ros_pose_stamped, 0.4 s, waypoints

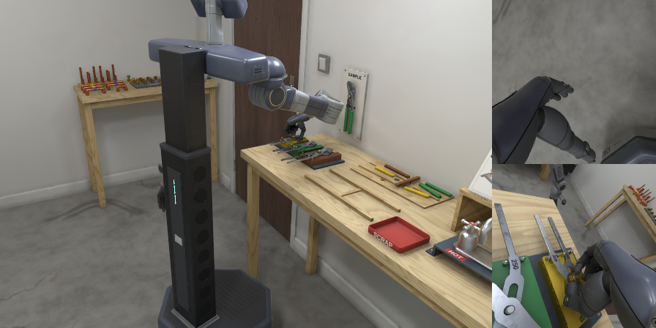R 519 29 891, -2 3 -100, -42 91 4, 5, tips 17 32 107, 18 62 109, 6 43 74, -10 40 66, -22 39 59. L 108 468 496, -9 -47 -88, -15 -87 48, 96, tips 15 12 123, 21 -106 124, 4 -106 125, -13 -107 122, -28 -104 102. Base. Camera -948 -1185 1612, 63 66 -41, 72 -69 0
right_pose: {position: {x: 0.5192, y: 0.0291, z: 0.8909}, orientation: {x: 0.217, y: -0.976, z: -0.018, w: 0.004}}
right_gripper: {position: 0.0054}
right_thumb: {thumb_x: 0.0172, thumb_y: 0.0323, thumb_z: 0.1068}
right_index: {index_x: 0.0177, index_y: 0.0619, index_z: 0.1087}
right_middle: {middle_x: 0.0063, middle_y: 0.0435, middle_z: 0.0738}
right_ring: {ring_x: -0.0102, ring_y: 0.0403, ring_z: 0.0658}
right_little: {little_x: -0.0216, little_y: 0.0389, little_z: 0.0593}
left_pose: {position: {x: 0.1075, y: 0.4681, z: 0.4955}, orientation: {x: 0.965, y: -0.082, z: -0.026, w: 0.246}}
left_gripper: {position: 0.0960}
left_thumb: {thumb_x: 0.0151, thumb_y: 0.0120, thumb_z: 0.1231}
left_index: {index_x: 0.0211, index_y: -0.1057, index_z: 0.1242}
left_middle: {middle_x: 0.0040, middle_y: -0.1062, middle_z: 0.1253}
left_ring: {ring_x: -0.0125, ring_y: -0.1069, ring_z: 0.1215}
left_little: {little_x: -0.0281, little_y: -0.1044, little_z: 0.1022}
base: {forward: 0.0000, left: 0.0000, turn_left: 0.000}

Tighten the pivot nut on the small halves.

right_pose: {position: {x: 0.5189, y: 0.0301, z: 0.8910}, orientation: {x: 0.272, y: -0.962, z: -0.018, w: 0.005}}
right_gripper: {position: 0.0000}
right_thumb: {thumb_x: 0.0182, thumb_y: 0.0380, thumb_z: 0.1032}
right_index: {index_x: 0.0189, index_y: 0.0532, index_z: 0.1044}
right_middle: {middle_x: 0.0063, middle_y: 0.0435, middle_z: 0.0708}
right_ring: {ring_x: -0.0102, ring_y: 0.0403, ring_z: 0.0628}
right_little: {little_x: -0.0206, little_y: 0.0399, little_z: 0.0573}
left_pose: {position: {x: 0.1076, y: 0.4681, z: 0.4955}, orientation: {x: 0.965, y: -0.082, z: -0.026, w: 0.246}}
base: {forward: -0.0003, left: -0.0001, turn_left: 0.000}
